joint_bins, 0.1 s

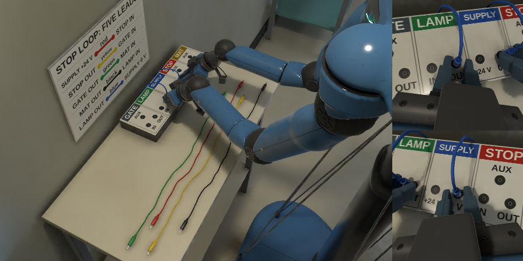R joints 1 11 82 18 -53 -27, 644 -172 70, 64 23 -74, 34 -94 0, 21. L joints -29 22 66 -9 -46 13, 644 -73 70, 63 -23 -74, -34 -94 0, 21. Torso joints 795. Base. Camera 99 776 1156, 28 -55 -79, -89 -46 1

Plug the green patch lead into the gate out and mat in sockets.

129 124 137 127 123 129 57 128 121 142 127 122 127 57 128 128 128 128
